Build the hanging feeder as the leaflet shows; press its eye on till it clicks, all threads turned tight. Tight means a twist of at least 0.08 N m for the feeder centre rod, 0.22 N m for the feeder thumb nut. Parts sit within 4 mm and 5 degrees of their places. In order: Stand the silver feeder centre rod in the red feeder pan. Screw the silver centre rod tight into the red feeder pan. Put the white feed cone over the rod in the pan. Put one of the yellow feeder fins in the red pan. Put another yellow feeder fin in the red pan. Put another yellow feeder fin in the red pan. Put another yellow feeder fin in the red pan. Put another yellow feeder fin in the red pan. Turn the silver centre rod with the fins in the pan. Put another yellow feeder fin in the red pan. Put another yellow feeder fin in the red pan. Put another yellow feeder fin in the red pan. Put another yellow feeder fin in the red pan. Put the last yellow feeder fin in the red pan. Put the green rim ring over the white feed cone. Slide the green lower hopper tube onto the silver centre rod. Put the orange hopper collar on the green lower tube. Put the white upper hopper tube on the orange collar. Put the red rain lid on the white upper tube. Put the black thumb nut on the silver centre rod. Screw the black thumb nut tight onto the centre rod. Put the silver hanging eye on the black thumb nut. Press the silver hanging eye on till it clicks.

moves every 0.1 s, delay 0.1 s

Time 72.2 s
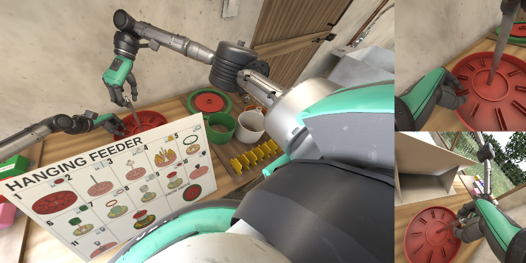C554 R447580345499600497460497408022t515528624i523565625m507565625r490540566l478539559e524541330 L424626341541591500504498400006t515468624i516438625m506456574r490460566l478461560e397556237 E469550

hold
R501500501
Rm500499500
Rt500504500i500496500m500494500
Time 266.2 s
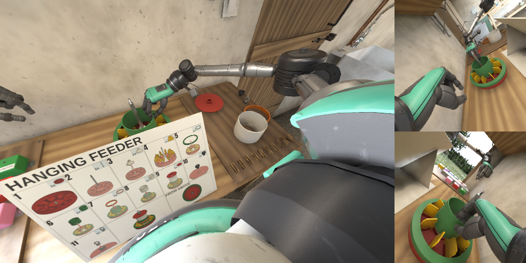C554 R462600347466593484419463454004t515535624i523555625m503554625r490543556l478542551e568545333 L386573315524595522430533437005t515467625i516439626m506456575r490460566l478461560e386542216 E469550

R504477501500501500500t500493500m502510500
R522479503500506499500t500496500r500498507l501498506
R540486506501511499500m502503500l500499504
R551492507501512499500l500500503
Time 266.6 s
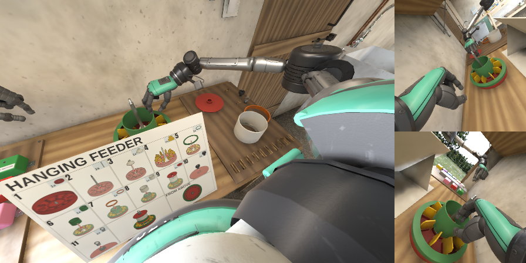C554 R471592349466593488415464461020t515529624i523564625m505564625r490541563l478539556e579541330 L386574315524594522430533437005t515467625i516439626m506456575r490460566l478461560e386542216 E469550

R554495507500512499500r500500502l500500502
R553498508499512499500r500500502
R552499508500512498500r500500502
R553499508500511498500l501500501
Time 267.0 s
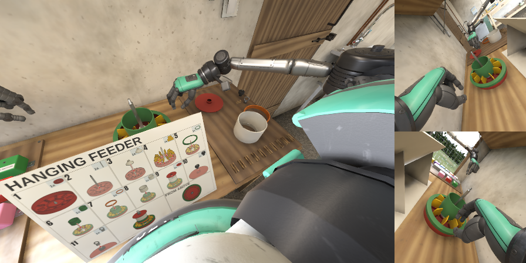C554 R494591353465594495409465478020t515529624i523565625m506564625r490540565l478539558e599538318 L386573315524595522430533437005t515467625i516439626m506456575r490460566l478461560e386542216 E469550

R553498509500511498500r500500501
R553499510499511498500
R553499510499511498500l500500501
R553499510499511499500
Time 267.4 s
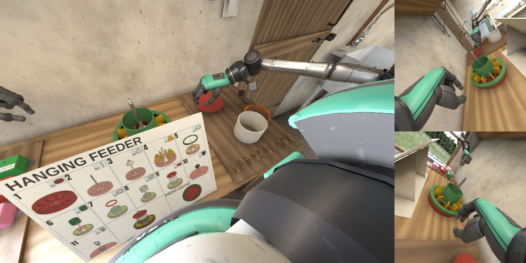C554 R518591357467594500406467494020t515529624i523565625m506564625r490540566l479539559e612534304 L386573315524595522430533437005t515467625i516439626m506456575r490460566l478461560e386542216 E469550

R552500511500511499500e518496470 Le500499500
R552501511500511498500
R552502511499511498500
R553505510499512498500
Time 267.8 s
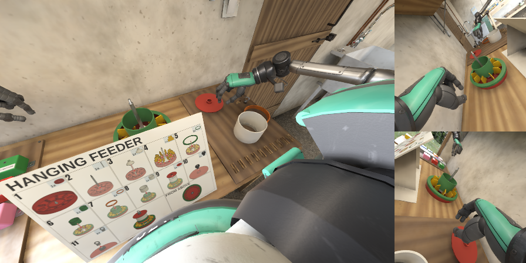C554 R541591362469595505406468511020t515529624i523565625m506564625r490540566l479539560e619533292 L386574316524595522430533437005t515467625i516439626m506456575r490460566l478461560e386542216 E469550

R552507509499513498500
R551510507499514498500
R551514504499514498500
R551517501499514498500
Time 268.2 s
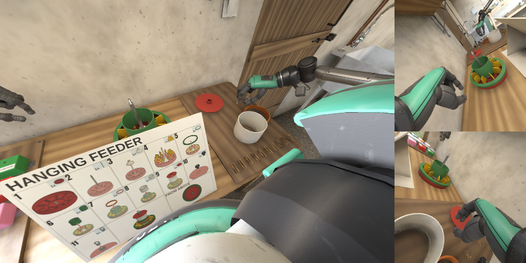C554 R563596366472596509409471530020t515529624i523565625m506564625r490540566l479539560e622531282 L386574316524595522430533437005t515467625i516439626m506456575r490460566l478461560e386542216 E469550

R550520499499515498500
R548522498499516498500e504507480
R547523497499516498500e504515477
R542524496499515498500e502516481
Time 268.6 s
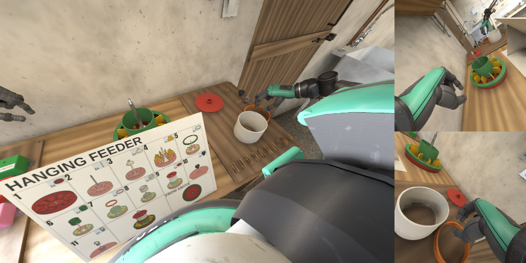C554 R585606365477596514418473551020t515529624i523565625m506564625r490540566l479539560e624534273 L386574315524595522430533437005t515467625i516439626m506456575r490460566l478461560e386542216 E469550

R536523495499513498500e501510488
R526521496499509498500e501509493
R515512499500506499500e500506496 Le501495500
R507509499e500505499
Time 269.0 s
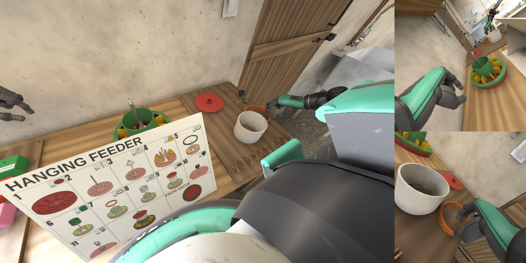C554 R597615364481597516427475563020t515529624i523565625m506564625r490540566l479539560e625539269 L385574316524594523430533437005t515467625i516439626m506456575r490460566l478461560e386543216 E469550

hold
hold
hold
hold
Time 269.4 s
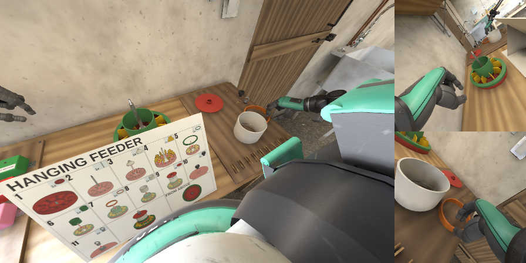C554 R597616364481597516427476564020t515529624i523565625m506564625r490540566l479539560e625540269 L386574316524595522430533437005t515467625i516439626m506456575r490460566l478461560e386543216 E469550

hold
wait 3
R500507499
R500514499500501500500
R500517500
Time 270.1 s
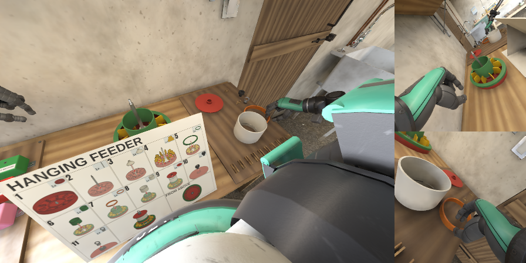C554 R597619364481597516427476564020t515529624i523565625m506564625r490540566l479539560e624541269 L386574316524595522430533437005t515467625i516439626m506456575r490460566l478461560e386543216 E469550

R500515501
R500509500
hold
hold
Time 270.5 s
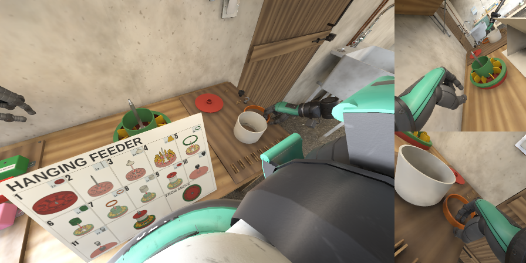C554 R597623364481597516427476564020t515529624i523565625m506564625r490540566l479539560e624543270 L386574316524595522430533437005t515467625i516439626m506456575r490460566l478461560e386543216 E469550

hold
hold
R501500501500498500500t500502500i500497500m500497500 L502488502494495500500t501502500i500498500
R501500501500497500500t500504500i500495500m500495500 L503477503489490501500t500508500i499493500
R501500502500497500500i500495500m500495500 L503482502492492501500t500513500i499487500
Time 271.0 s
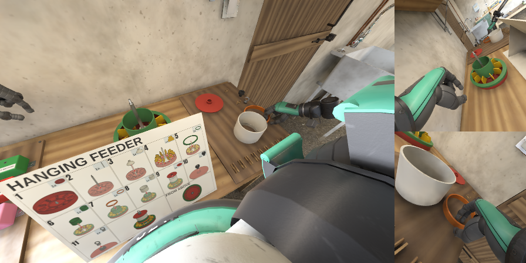C554 R597623364481597515426475563016t515531624i523562626m506562625r490540566l479539560e624543271 L386569316522596516435527429008t515470625i516437626m506456575r490460566l478461560e386540216 E469550

R501500501500497500500t500504501i500494500m500495500 Lt500517500i500483500
R501499501500497500500i500494500m500495500 L500500500t500516500i500484500
R501499501500497500500t500504500i500494500m500495500
R501500501499497500500t500506500i500494500m500495500
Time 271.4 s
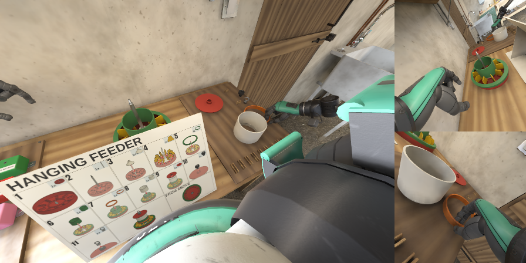C554 R598623365480597515423475559005t515535625i523555626m506556626r490540566l479539560e624544273 L386568316522597514437525427036t515488625i515418626m506456575r490460566l478461560e386539216 E469550

R502500502499497500500t500506500i500495500m500495500
R501500502500497500500t500503499i500497499m500499499
R501498501500497500500t501510496i499494497m500496497r500500498l500500498
R501489500t502517493i498491496m500493496r500500497
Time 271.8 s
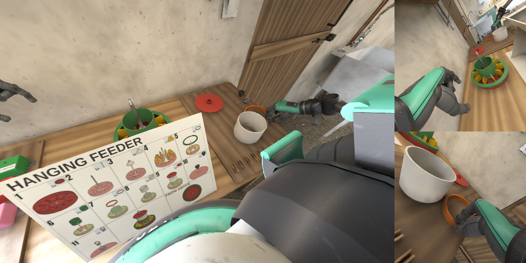C554 R598623365479597513420476556001t515536625i524551626m506554625r490540566l479539559e623544275 L386568316522597515437525427039t515490625i515417626m506456575r490460566l478461560e386539216 E469550

R499478503t503521492i498494497m500492496l501500497
R495469511500498500500i498496497m499492495r500500497
R491465521500496500500r500500497l501501498
R484465529500495500500t504519493i499494497l500500498
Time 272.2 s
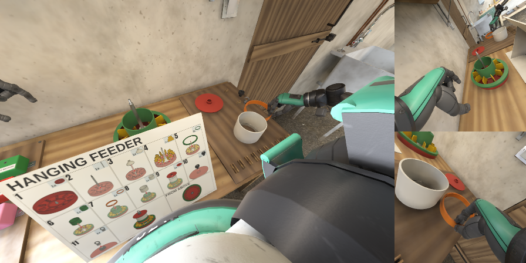C554 R596610370479597512419476553000t515538624i523553626m506553625r490540562l479540556e623540277 L386568316522597515437525427039t515490625i515417626m506456575r490460566l478461560e386539217 E469550

R477467534500494500500t503517493i498490495r500500497l500500498
R469469532500494500500
R462470526500494500500m500492496r500501497l500501498
R457473518500494500500
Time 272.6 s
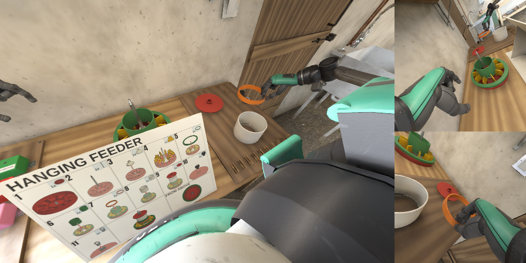C554 R584597383479597510414476545000t515539624i523553625m506553624r491541559l479540554e620537289 L386568316522597514437525427039t515490625i515417626m506456575r490460566l478461560e386539216 E469550

R453475511501495501500
R451478503501496501500t502517494r499501498l500501498
R450480497500496500500
R449482492500495500500
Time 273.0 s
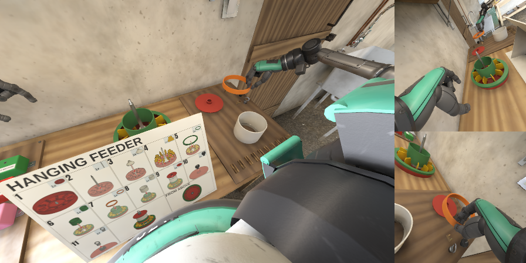C554 R562587385478597509411476539000t515539624i523553625m507553624r490542556l478541551e617536295 L386568316522597514437525427039t515490625i515417626m506456575r490460566l478461560e386539216 E469550

R449483489501495501500 L501497501499498500500
R449484487501496501500 L509485508491490499500
R450485485500496501500 L519474517482482497500
R451486484500495501500 L530478527478478496500
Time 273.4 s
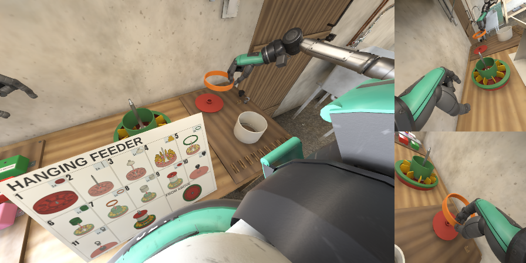C554 R540580380477597508409476533000t515539624i523553625m507553624r490542556l478542551e616535299 L390562320522597505448516416039t515490625i515417626m506456575r490460566l478461560e387535220 E469550

R451486483500494500500 L536490532477477494500
R451486482500493500500i498491496r500501500 L535504531478477491500
R450485482500493501500 L531516527480477489500e512495528
R450484481500492501500 L524526519481477487500e509501519
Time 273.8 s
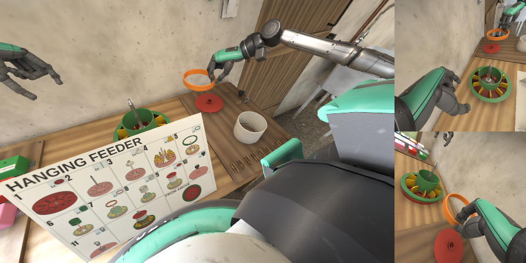C554 R518574371477597505406476523000t515539624i523553625m507553624r490542556l478542551e611534306 L405562332537591483481490402039t515490625i515417626m506456575r490460566l478461560e391530234 E469550

R451482480500490501500 L517532511483477486500
R452482480499488501500 L513538506484477484500
R452482480499487500500e475491527 L513540504486477482500
R452482480500485500500e470489527 L514544502488477481500
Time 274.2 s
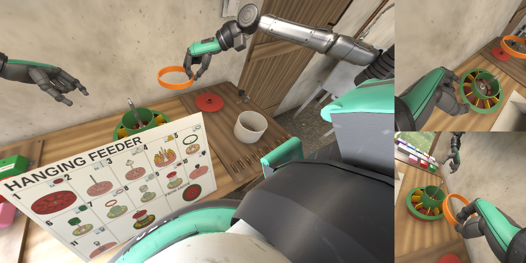C554 R497566362476597500403476507000t515539624i523553625m507553625r490543556l478542551e601531316 L414577335564574480509467406039t515490625i515417626m506456575r490460566l478461560e393536237 E469550

R453482481500482501500 L515544500489477481500
R452486480499479501500 L516541499492479481500
R452492481500477501500 L516536500495481482500
R457509484500477501500 L513527500496485486500e499515490
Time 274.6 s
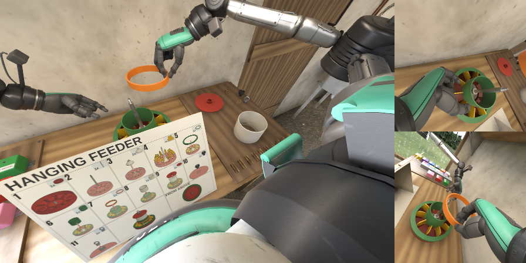C554 R476560354477597493406476477000t515539624i523553625m507553625r490543556l478542551e583529328 L422594336586551497526451417039t515490625i515417626m506456575r490460566l478461560e392547232 E469550

R464527487499480501500 L511517500498490491500
R475541491500488501500 L507507500499495495500
R485549495500496500500e484516505
R493546498e492514502
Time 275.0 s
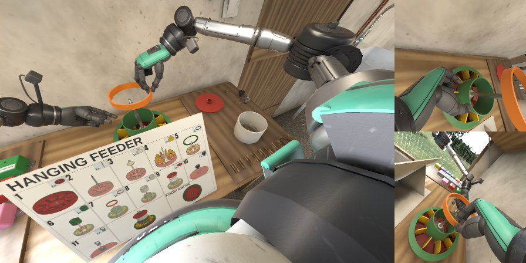C554 R464576349479597488412476459000t515539624i523553625m507553625r490543556l478542551e570534333 L425599336590543504529446421039t515490625i515417626m506456575r490460566l478461560e392550231 E469550

R496539499e495513501
R498528499
R499518499
R500508500
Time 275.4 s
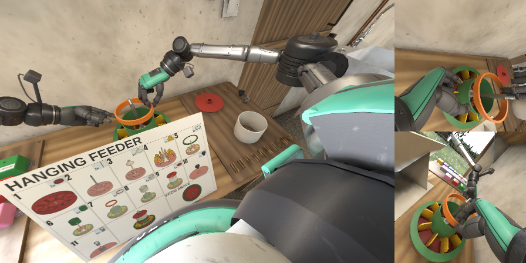C554 R463589349479597488412476459000t515539624i523553625m507553625r490543556l478542551e568539333 L425599336590543504529446421039t515490625i515417626m506456575r490460566l478461560e392550231 E469550

hold
hold
hold
hold
L500500500
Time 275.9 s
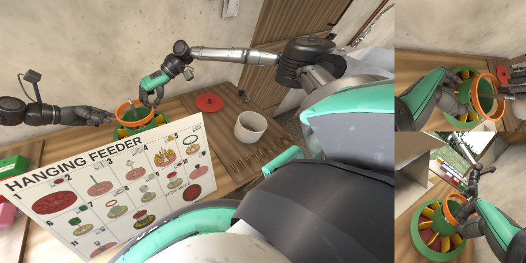C554 R463590349479597488412476459000t515539624i523553625m507553625r490543556l478542551e568539333 L425599336590543504529447421039t515490625i515417626m506456575r490460566l478461560e392550231 E469550

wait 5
R500502498502500500500 L503500499
R500503497503500500500 L506501498
R501504496503500500500 L508501497501500501500
R501504497504500500500t501517493i499491497m499492497 L508501498
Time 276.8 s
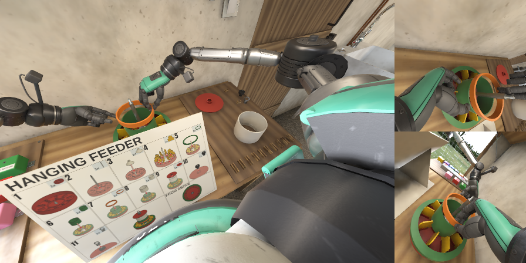C554 R463591348479597491412477459000t515539624i523553625m507553625r490543556l478542551e569539333 L427599336590543504529447420039t515490625i515417626m506456575r490460566l478461560e391550230 E469550

R500506497 L508501498
R500508498502500499500 L508501498500499500500
R500509499 L507501499
R501507500500500500500 L506500499
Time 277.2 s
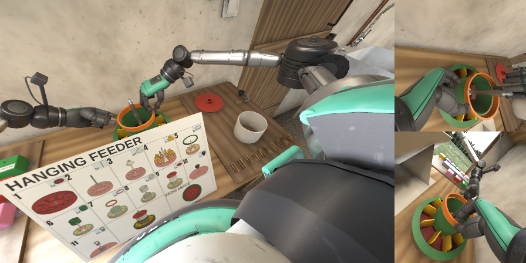C554 R463594348480598495412479458000t515539624i524553626m507553625r490543556l478542551e569540333 L430600335590544505530448420039t515490625i515417626m506456575r490460566l478461560e391550229 E469550

R501504501 L506500499
L506499499
R500500500
hold
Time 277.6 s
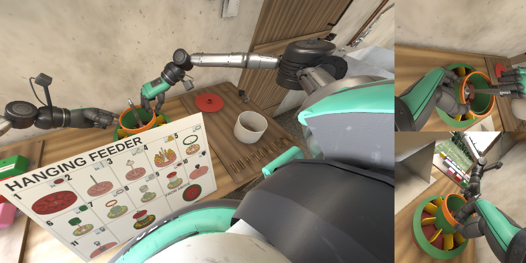C554 R463596348479598494412479458000t515539624i524553626m507553625r490543556l478542551e569540333 L432600335590544505530448420039t515490625i515416626m506456575r490460566l478461560e391549229 E469550

hold
hold
R500499500500499500500t501509497i499496498m499496498
R499499501500497500500t500501500i500501500m500499500
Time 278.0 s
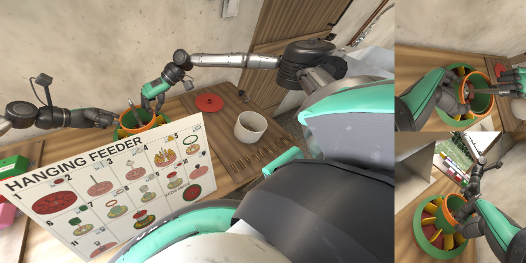C554 R463596348480598494412479457000t515538624i524553626m507553625r490543556l478542551e569541333 L432600335590544505530448420039t515490625i515416626m506456575r490460566l478461560e391549229 E469550

R499500501500496500500t500499500m500501500
R499500501500497500500t500499500i500501500m500502500
R499500502500497500500t500499500i500502500m500503500
R499498502500497500500t500498500i500503500m500503500 L501501500
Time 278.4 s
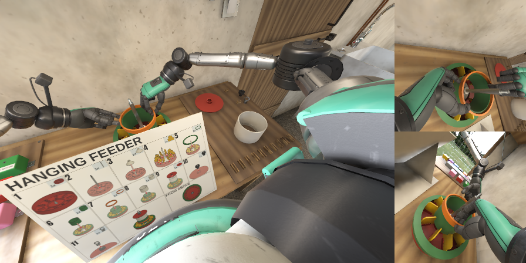C554 R463596349480598493414479453004t516536625i524555626m507556626r490543556l478542551e567541334 L432600335590544505530448420039t515490625i515416626m506456575r490460566l478461560e391549229 E469550

R500488501t500492500i500510500m500509500r500499502l500499501 L501506500
R503478500500501500500t500485499i500514500m500513500r500498506l501498505e505488500 L501512500
R520480500501505499500t500489500l500499504 L500515500
R538488500501509497500t500496500l500499503 L500516499
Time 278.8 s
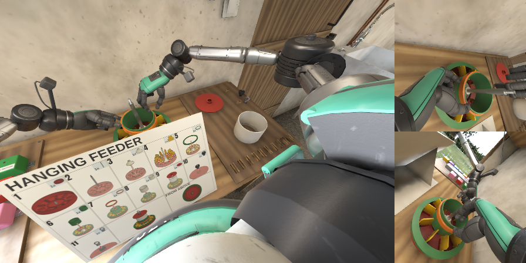C554 R467589349480598494413480454029t515523624i524568626m507568626r490541561l478540555e571538333 L433604335590544505530448420039t515490625i515416626m506456575r490460566l478461560e392552229 E469550

R549495500501511497500r500500502l500500502 L501515499
R552499500500510497500r500500502 L501514500
R553502500500509496500r500500502l501500502 L497511501
R552502500500510496500r500500502 L492508501
